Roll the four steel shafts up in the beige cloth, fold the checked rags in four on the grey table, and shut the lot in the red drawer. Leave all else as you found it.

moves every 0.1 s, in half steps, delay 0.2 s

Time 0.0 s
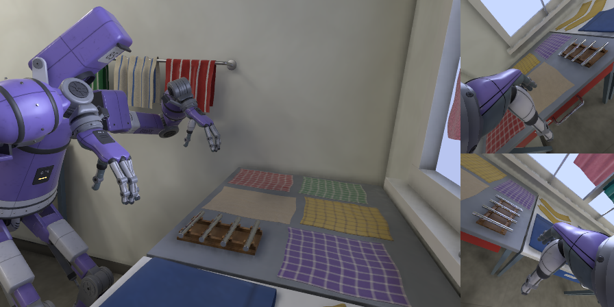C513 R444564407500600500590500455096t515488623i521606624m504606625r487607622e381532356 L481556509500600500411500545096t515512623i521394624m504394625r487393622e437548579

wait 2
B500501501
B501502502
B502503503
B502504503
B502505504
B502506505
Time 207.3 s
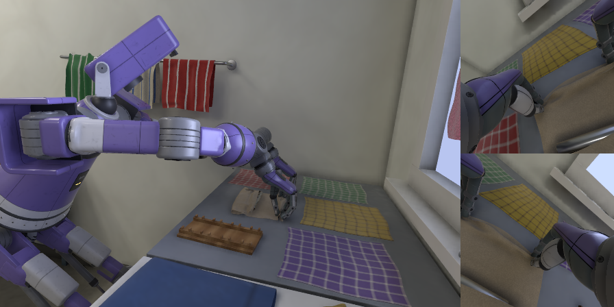C513 R550595465499600500598501478000t515537625i521551626m504552625r487554621e479534412 L560595508500600500402500518000t515462625i521450625m504451625r487453622e476565553

Rt501517495i499491497m501497498r500495500 Lt500491499
Rt502528489i498486494m501494496 L501508501t500490497i500504499m500503499
Rt503534485i498483492m501492496 Lt502479492i499510496m501506497
Lt503467486i498517492m501509495
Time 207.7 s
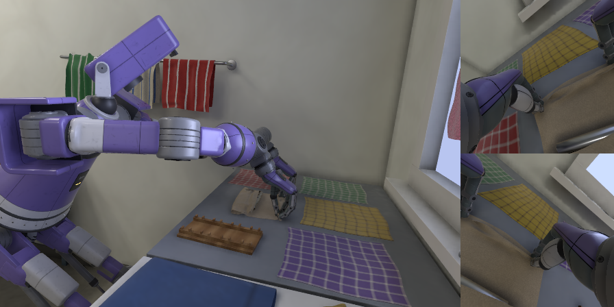C513 R551595465499600500598501478000t515538626i521550626m504550625r487548622e479534412 L560595508500600500402500518000t515461626i521451625m504452626r487453622e476565553

Lt503466485i497518491m501509495
hold
hold
hold
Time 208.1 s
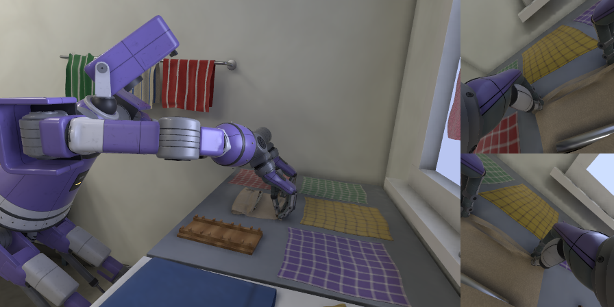C513 R550595465499600500598501478000t515539625i521550626m505550625r487547621e479534412 L560595508500600500402500518000t514456625i522451625m505453626r487453622e476565553

hold
hold
hold
hold
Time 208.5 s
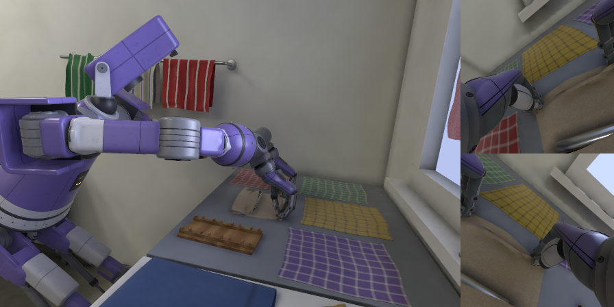C513 R550595465499600500598501478000t515539625i521550626m505550625r487547621e479534412 L560595508500600500402500518000t515455625i522450626m506453625r487453622e476565553

hold
hold
hold
hold
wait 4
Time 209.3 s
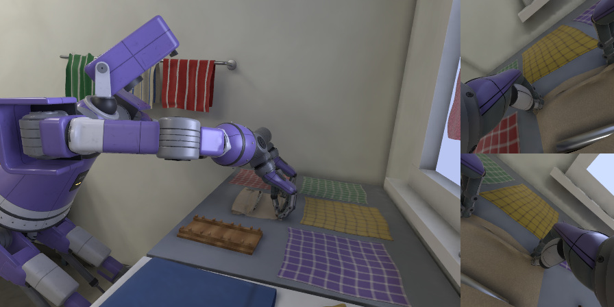C513 R550595465499600500598501478000t515539625i521550626m505550625r487547621e479534412 L560595508500600500402500518000t515455625i522450626m506453625r487453622e476565553

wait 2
R501502499 L500504500
R501500499 L499500501
R500492497t504532485 L499492501
R499484499 L499486501500498500500
R497480500 L499480501
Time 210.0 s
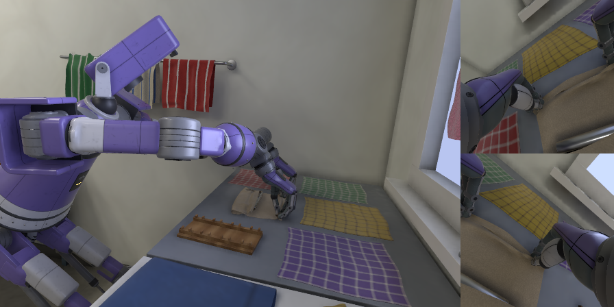C513 R551595465499600500598501478000t515539625i521550626m505551625r487547621e479534412 L560595508499600500402499518000t515455625i522450626m506454625r487453622e476565554

R499480501 L497480500
R499486501 L497484500
R500490500 L500490500
L500496500
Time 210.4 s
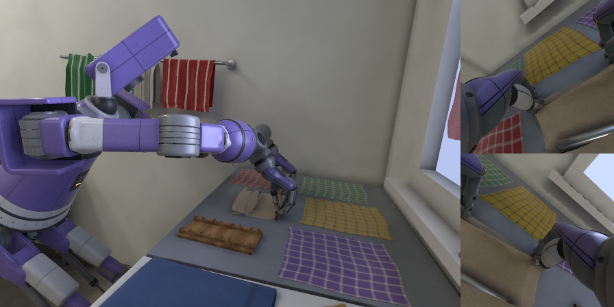C513 R550591465500600500598501478000t515539625i521550626m505551625r487547621e479532412 L560591508500600500402500517000t515455625i522449626m506454625r487453622e476563554

hold
hold
hold
hold
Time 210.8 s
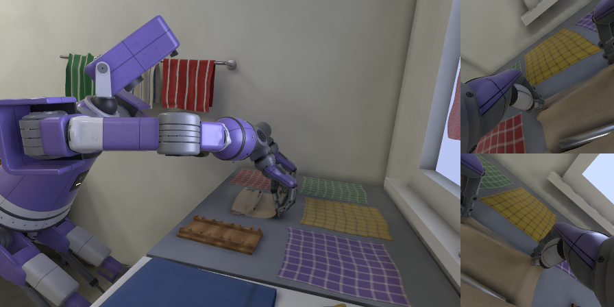C513 R550591465499600500598501478000t515539625i521550626m505551625r487547621e479531411 L559591508500600500402500517000t515455625i522449626m506454625r487453622e477563554

hold
hold
hold
hold
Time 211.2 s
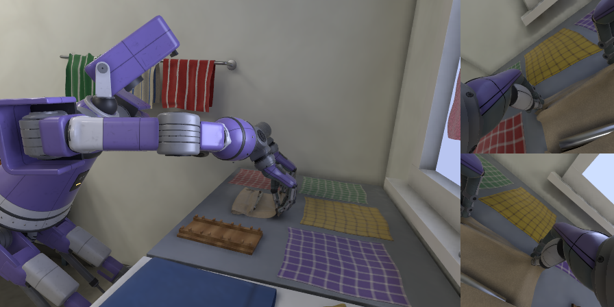C513 R550591465499600500597501478000t514539625i521550626m505551625r487547621e479531411 L559591508500600500402500517000t515455625i522449626m506454625r487453622e477563554

hold
hold
hold
hold
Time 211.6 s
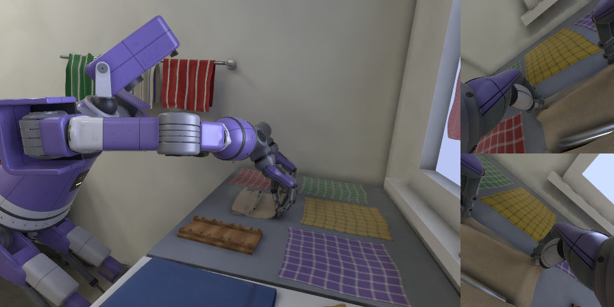C513 R550591465499600500598501478000t514539625i521550626m505551625r487547621e479531411 L559591508500600500402500517000t515455625i522449626m506454625r487453622e477563554

hold
hold
hold
hold
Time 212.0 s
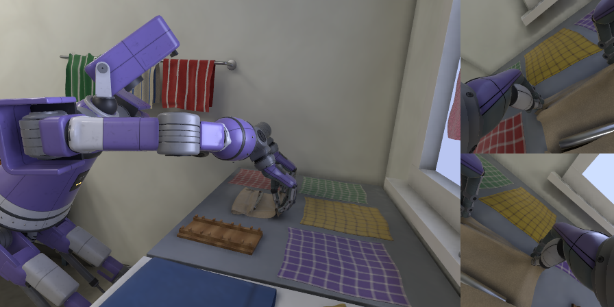C513 R550591465499600500598501478000t514539625i521550626m505551625r487547621e479531412 L559591508500600500402500517000t515455625i522449626m506454625r487453622e477563554

hold
hold
hold
hold
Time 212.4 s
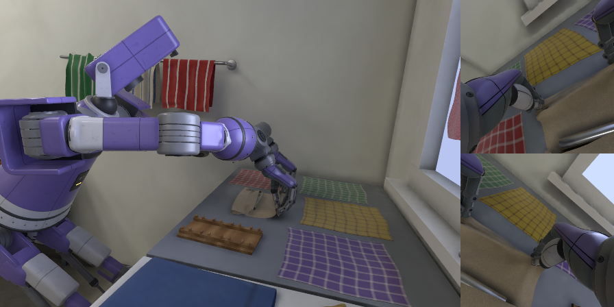C513 R550591465499600500598501478000t514539625i521550626m505551625r487547621e479531412 L559591508500600500402500517000t515455625i522449626m506454625r487453622e477563554

hold
hold
hold
hold
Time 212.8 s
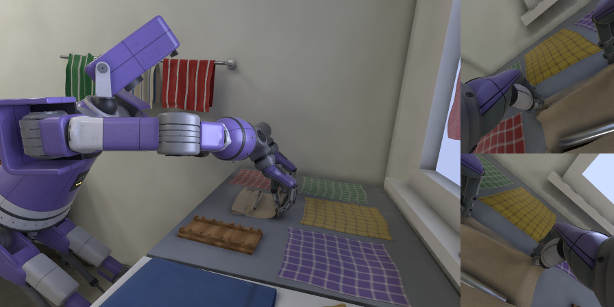C513 R550591465499600500598501478000t514539625i521550626m505551625r487547621e479531411 L559591508500600500402500517000t515455625i522449626m506454625r487453622e477563554

hold
hold
hold
hold
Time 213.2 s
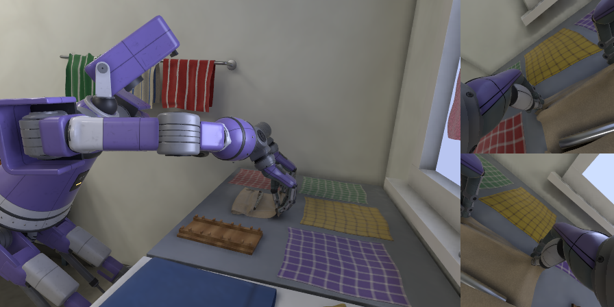C513 R550591465499600500598501478000t514539625i521550626m505551625r487547621e479531411 L559591508500600500402500517000t515455625i522449626m506454625r487453622e477563554

hold
hold
hold
hold
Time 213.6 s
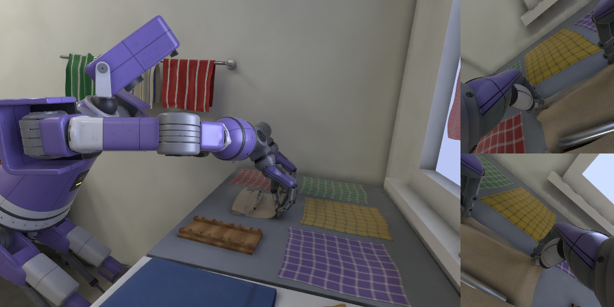C513 R550591465499600500598501478000t514539625i521550626m505551625r487547621e479531411 L559591508500600500402500517000t515455625i522449626m506454625r487453622e477563554

hold
hold
hold
hold
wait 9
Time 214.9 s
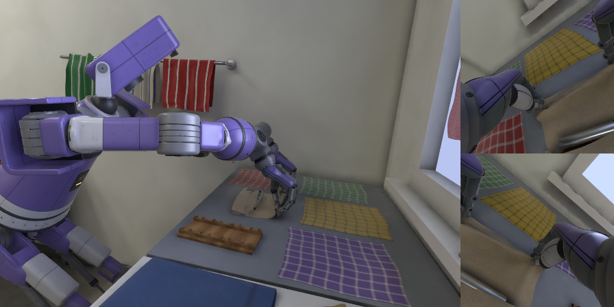C513 R550591465499600500598501478000t514539625i521550626m505551625r487547621e479531411 L559591508500600500402500517000t515455625i522449626m506454625r487453622e477563554

hold
hold
hold
hold
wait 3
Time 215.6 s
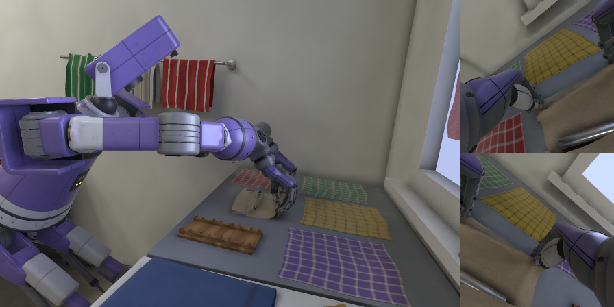C513 R550591465499600500598501478000t514539625i521550626m505551625r487547621e479531411 L559591508500600500402500517000t515455625i522449626m506454625r487453622e477563554

hold
hold
hold
hold
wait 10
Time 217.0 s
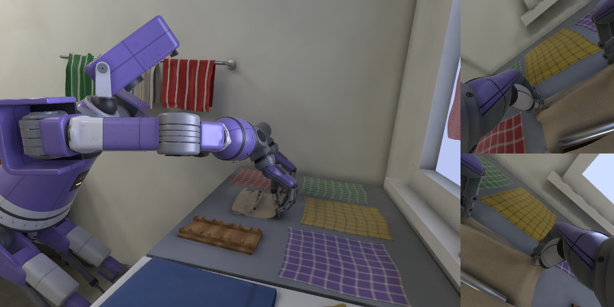C513 R550591465499600500598501478000t514539625i521550626m505551625r487547621e479531411 L559591508500600500402500517000t515455625i522449626m506454625r487453622e477563554

hold
Lt503471486i496519491
Lt502481491i498511495m498501498r499495501
Lt500507499i499494500m499485501r499481502
Lt499527501i499474501m499470501r499473500
Lt500528501i499476500m500468502r500475499
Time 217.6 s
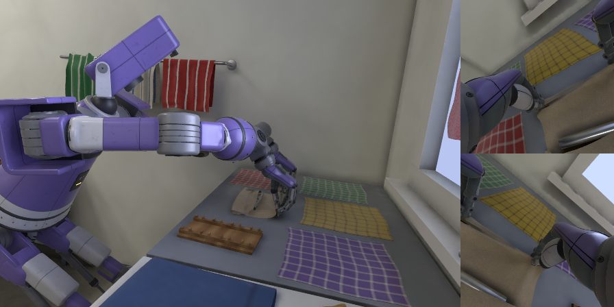C513 R550591465499600500598501478000t514539625i521550626m505551625r487547621e479531411 L559591508500600500402500517000t515454624i523447626m504451625r486446623e477563554

Lt500525500i499480499m500482499r501486498
Li499491499m500493499r501492499
hold
hold
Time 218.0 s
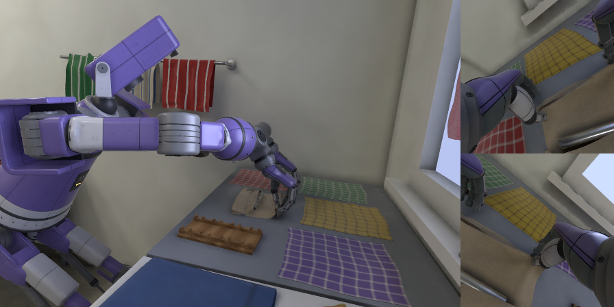C513 R550591465499600500598501478000t514539625i521550626m505551625r487547621e479531411 L559591508500600500402500517047t515484625i522422626m504421626r487422622e477563554

hold
hold
hold
hold
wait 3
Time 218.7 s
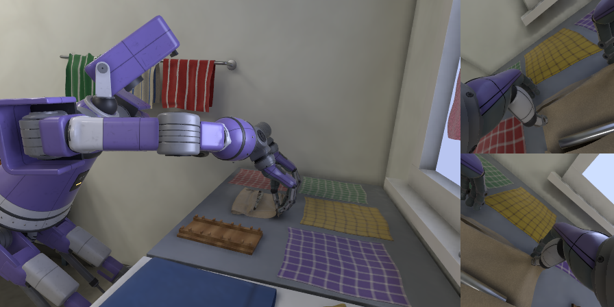C513 R550591465499600500598501478000t514539625i521550626m505551625r487547621e479531411 L559591508500600500402500517051t515486624i521420626m504421626r487420622e477563554

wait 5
L499500499
L496500499500502500500
L494504497
L494508497499504499500
L497514497
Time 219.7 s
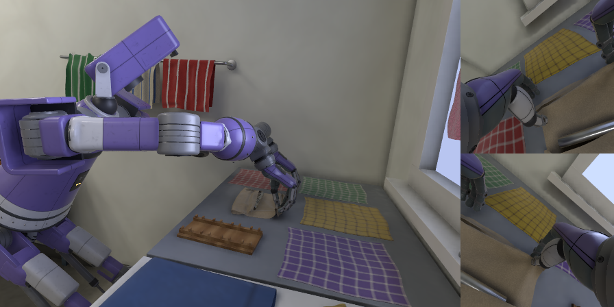C513 R550591465499600500598501478000t514539625i521550626m505551625r487547621e479531411 L559591508500600500402500518051t515486624i521420626m504421626r487420622e476563554

L499518499
L500518500
L500516500
L500512500
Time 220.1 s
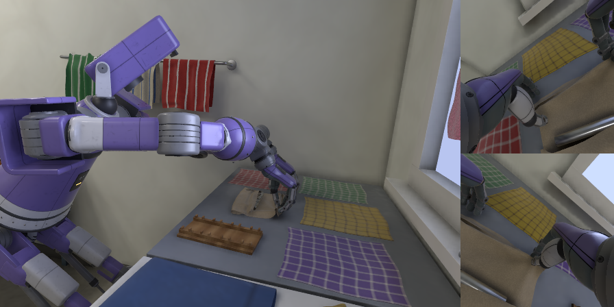C513 R550591465499600500598501478000t514539625i521550626m505551625r487547621e479531411 L558594507500600499402500520051t515486624i521420626m504421626r487420622e475565555

L500510500
hold
hold
L500504500501500501500m499499500
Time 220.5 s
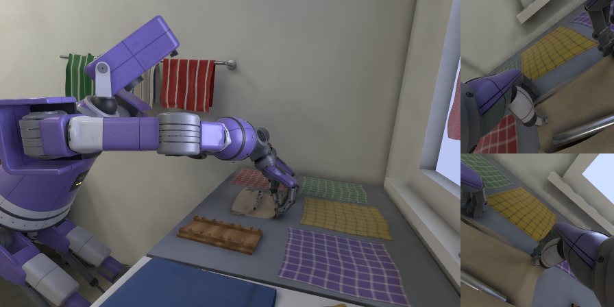C513 R550591465499600500598501478000t514539625i521550626m505551625r487547621e479531411 L558595507501600499402501520051t515486624i521421626m504421625r487420622e475566555

Li499499499
hold
R500500500
Lm500499500
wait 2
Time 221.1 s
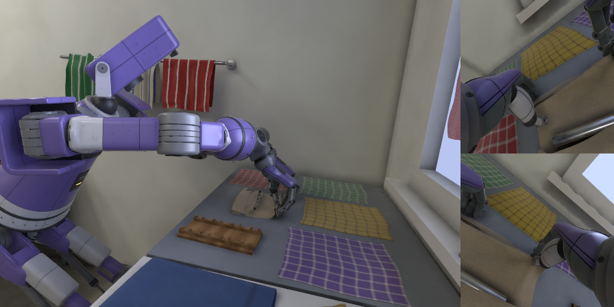C513 R550591465499600500598501478000t514539625i521550626m505551625r487547621e479531411 L558596507500600500402500520051t515486624i520420625m504420625r487420622e475566554

hold
hold
hold
hold
hold
Li501501501
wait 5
Lm500501500
hold
Li500500499
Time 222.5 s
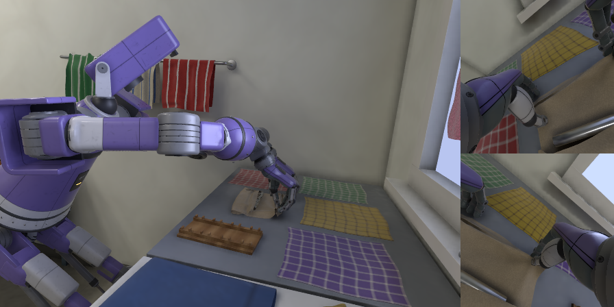C513 R550591465499600500598501478000t514539625i521550626m505551625r487547621e479531411 L559595507500600500402500519051t515487624i521420626m504420625r487420622e475566555

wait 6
Lm500499500
Lt500499500
Li500500501
Lm501500501
hold
hold
hold
hold
hold
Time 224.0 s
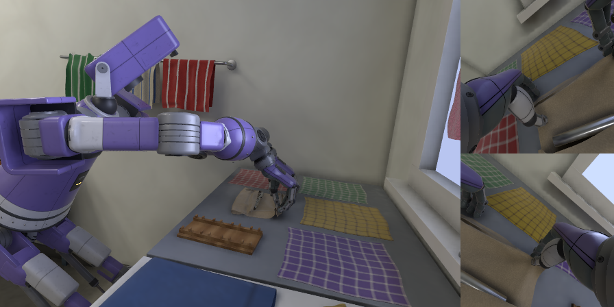C513 R550591465499600500598501478000t514539625i521550626m505551625r487547621e479531411 L558596507500600500402500520050t515486624i521420625m504420625r487420622e475566555

hold
Lm499500500
hold
Li500499499
Lm500499500
Lt500501500
hold
Li500500501
hold
hold
Li500501500
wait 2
Lt500496500i500505500m500504500r500504500
Lt500495500m500505500r500505500
Li500505500m500505500r500505500
Lt500496500i500505500m500505500r500505500
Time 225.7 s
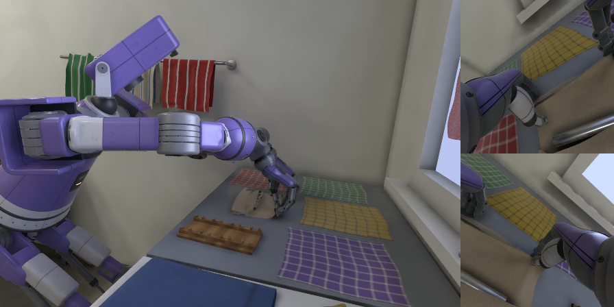C513 R550591465499600500598501478000t514539625i521550626m505551625r487547621e479531411 L558595507500600500402500520047t515484624i521422626m504423625r487423622e475566554

Lt500496500i500505500m500505500r500505500
Lt500496500i500506500m500505500r500505500
Lt500495500i500506500m500505500r500505500
Lt500495500i500506500m500505500r500505500
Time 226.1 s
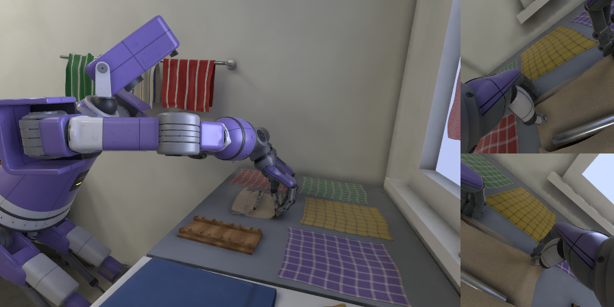C513 R550591465499600500598501478000t514539625i521550626m505551625r487547621e479531411 L558595507500600500402500520039t515482624i521427626m504429625r487429622e475566554

Lt500495500i500506500m500505500r500505500
Lt500494500i500506500m500505500r500505500
Lt500494500i500507500m500505500r500505500
Lt500493500i500507500m500505500r500505500
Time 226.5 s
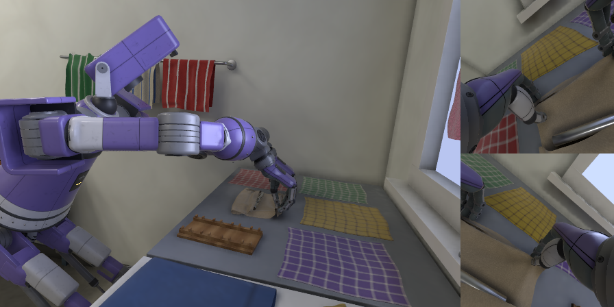C513 R550591465499600500598501478000t514539625i521550626m505551625r487547621e479531411 L558595507500600500402500520029t515479625i521434626m504435625r487435622e475565554

Lt500492499i500507499m500505500r500505500
Lt500492499i500507499m500505500r500505500
Lt500492499i500506500m500505500r500505500
Lt500493500i500505500m500505500r500505500
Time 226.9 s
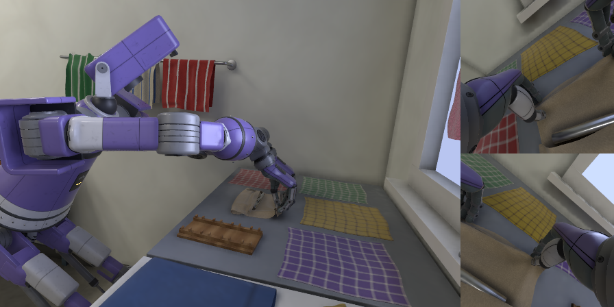C513 R550591465499600500598501478000t514539625i521550626m505551625r487547621e479531411 L558595507500600500402500520017t515474625i521442625m504442625r487441622e475565554

Lt500493500i500505500m500505500r500505500
Lt499492500i500506500m500505500r500505500
Lt499490499i500505499m500505500r500506500
Lt499489499i500505499m500506500r500506500
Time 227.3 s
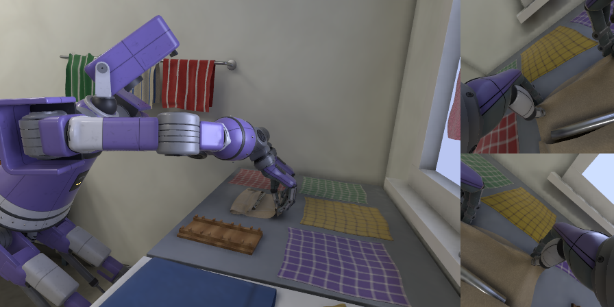C513 R550591465499600500598501478000t514539625i521550626m505551625r487547621e479531411 L558595507500600500402500520007t516470626i521448626m504448626r487448622e475565554

Lt500489499
Lt500490499
Lt501485496i499506498m500504498
Lt502474490i498513495m501507496
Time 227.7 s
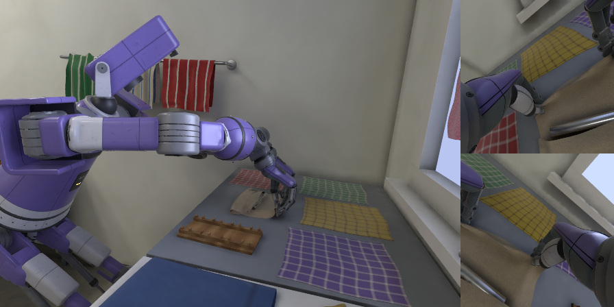C513 R550591465499600500598501478000t514539625i521550626m505551625r487547621e479531411 L558595507500600500402500520000t515465626i522451625m504452626r487453622e475565554

Lt503465484i497518491m501509494
hold
hold
Lm502507496
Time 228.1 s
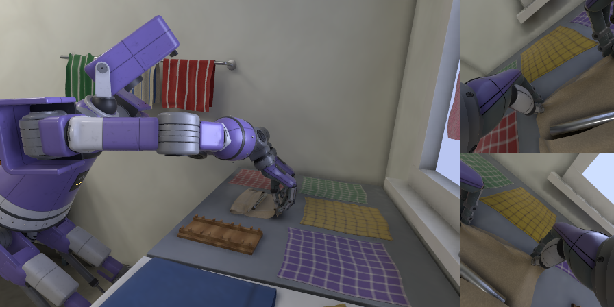C513 R550591465499600500598501478000t514539625i521550626m505551625r487547621e479531411 L558595507500600500402500520000t515463626i522451625m503455624r487453622e475565554

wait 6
L501502501
L500500500
L500492500
L499486501
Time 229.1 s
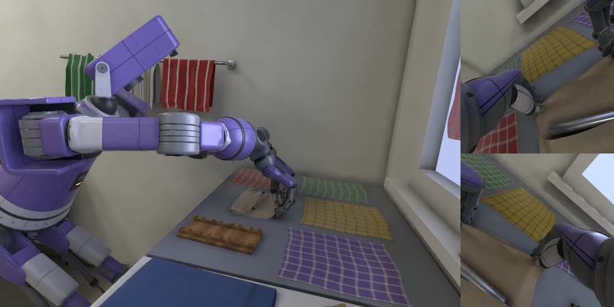C513 R550591465499600500598501478000t514539625i521550626m505551625r487547621e479531411 L558595507500600500402500520000t515463626i522450625m503455625r487453622e475565554

L499480501
L499480501e503486506
L500484500
L500490500
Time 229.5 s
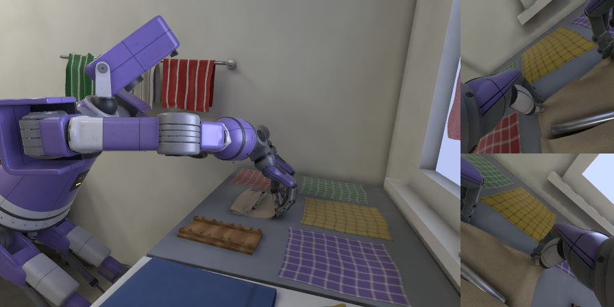C513 R550591465499600500598501478000t514539625i521550626m505551625r487547621e479531411 L558592507500600500402500520000t515463626i522450625m503455625r487453622e476564555

hold
hold
hold
hold
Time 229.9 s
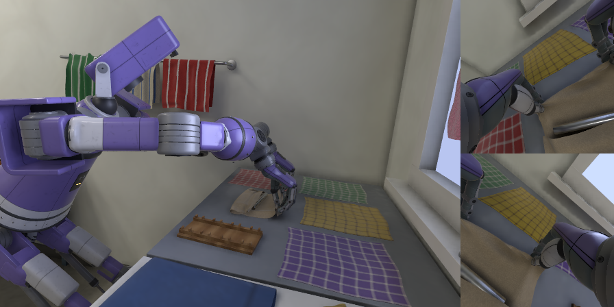C513 R550591465499600500598501478000t514539625i521550626m505551625r487547621e479531411 L558591507500600500402500520000t515463626i522450625m503455624r487453622e476563555

hold
hold
hold
hold
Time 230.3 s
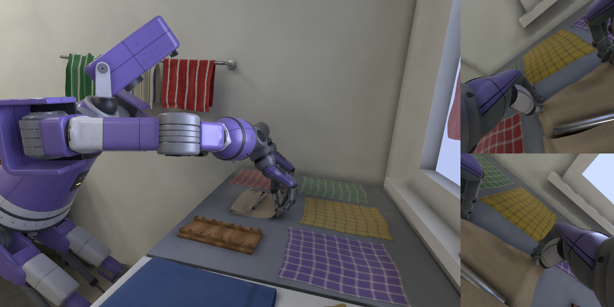C513 R550591465499600500598501478000t514539625i521550626m505551625r487547621e479531411 L558591507500600500402500520000t515463626i522450625m503455624r487453622e476563555

hold
hold
hold
hold
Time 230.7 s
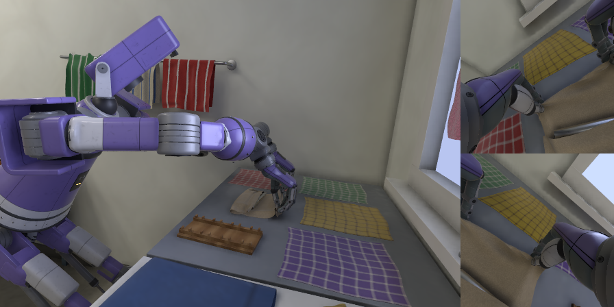C513 R550591465499600500598501478000t514539625i521550626m505551625r487547621e479531411 L558591507500600500402500520000t515463626i522450625m503455624r487453622e476563555

hold
hold
hold
hold
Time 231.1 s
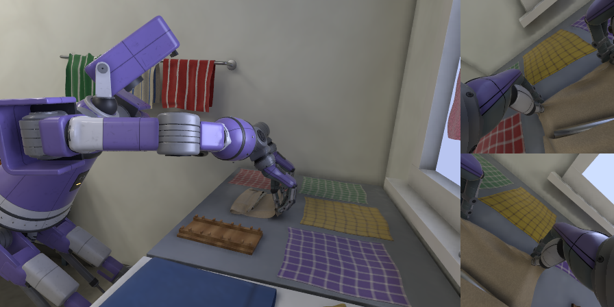C513 R550591465499600500598501478000t514539625i521550626m505551625r487547621e479531411 L558591507500600500402500520000t515463626i522450625m503455624r487453622e476563555

hold
hold
hold
hold
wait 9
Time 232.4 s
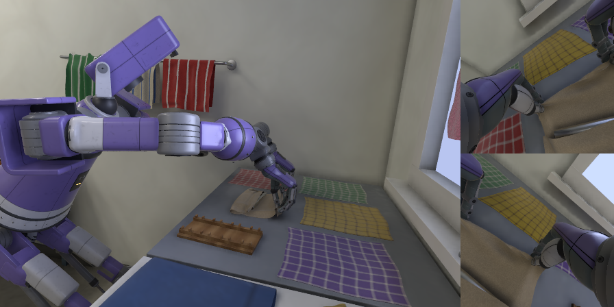C513 R550591465499600500598501478000t514539625i521550626m505551625r487547621e479531411 L558591507500600500402500520000t515463626i522450625m503455624r487453622e476563555

hold
hold
hold
hold
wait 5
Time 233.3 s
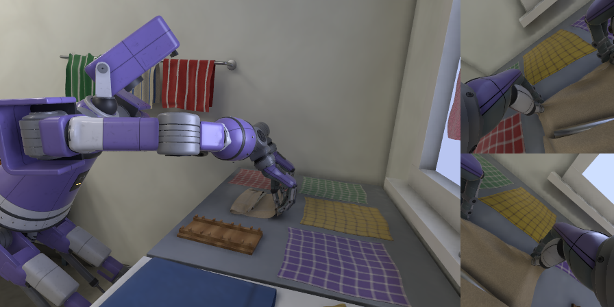C513 R550591465499600500598501478000t514539625i521550626m505551625r487547621e479531411 L558591507500600500402500520000t515463626i522450625m503455624r487453622e476563555

hold
hold
hold
hold
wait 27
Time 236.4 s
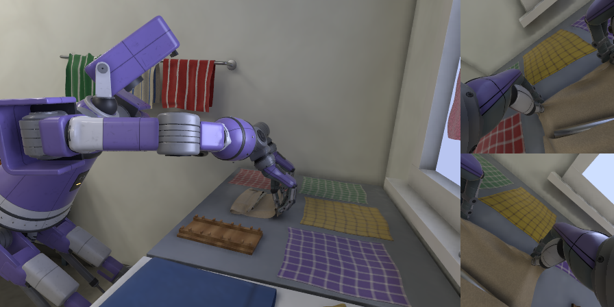C513 R550591465499600500598501478000t514540625i521550626m505551625r487547621e479531411 L558591507500600500402500520000t515463626i522450625m503455624r487453622e476563555

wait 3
R497498500 L499498501
R496494501
R493488502 L496494501
R489484503 L493492502
R485478505 L489488503
R480474506 L486486503
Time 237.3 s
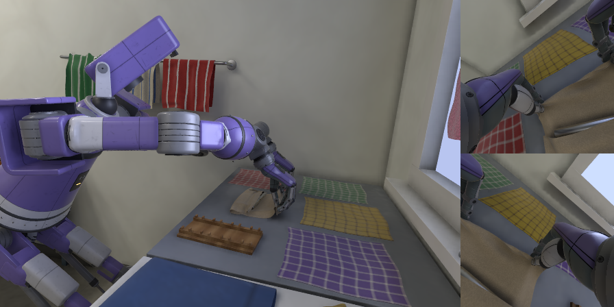C513 R549589465499600500597501478000t514540625i521550626m505551625r487547621e478530411 L557590508500600500402500520000t515463626i522450625m503455625r487453622e475563556

R476474507500502500500 L485486505
R472472509 L480486506500502500500
R468474508500502500500 L479486507
R466476509500502500500 L477486506500502500500
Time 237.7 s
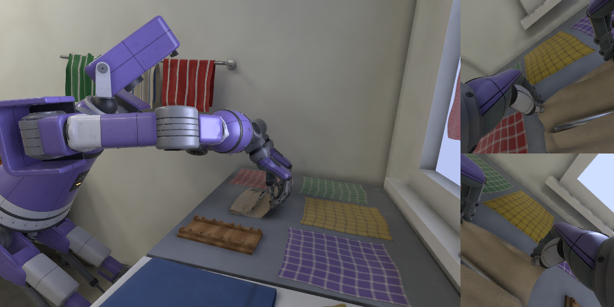C513 R545584466500600500597500477000t514540625i521550626m505551625r487547621e478526409 L554587508500600500402500520000t515463626i522450625m503455625r487453622e474562558

R465480508500504500500 L477490506500504500500
R463484509499504501500 L476492507
R462488511 L475494506
R461490512500504500500 L473494508500502500500
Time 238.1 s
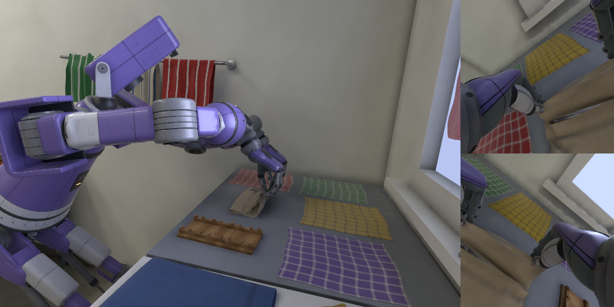C513 R538579468500600500597500475000t514540625i521550626m505551625r487547621e477523407 L550585510501600500402501522000t515463626i522450625m503455625r487453622e472562562

R459494511500504500500 L472496506500504500500
R459498511 L472498509500504503500
R459504511499502501500 L472500509500504503500
R461506509500504500500 L472500509500504500500
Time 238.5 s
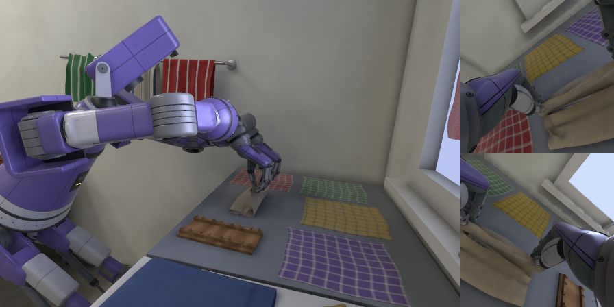C513 R529578470500600500596500473000t514540625i521550626m505551625r487547621e476521407 L544584511501600500403501524000t515463626i522450625m503455625r487453622e468561566

R462510511500504500500e499492504 L470504508
R462512511500504500500 L470506508500502500500
R462518511 L470506508500504500500
R463520509500504503500 L472508509
